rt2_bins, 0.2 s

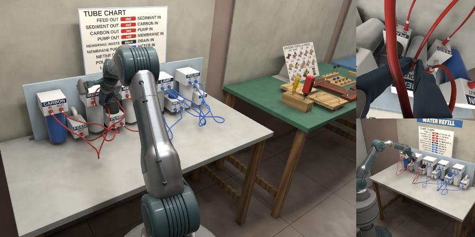R 794 63 211, 54 17 -83, -29 96 0, 10. Base. Camera -420 190 796, 80 -35 -49, -37 -93 6

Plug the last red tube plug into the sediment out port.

0 132 129 128 128 128 128 241 128 128 128
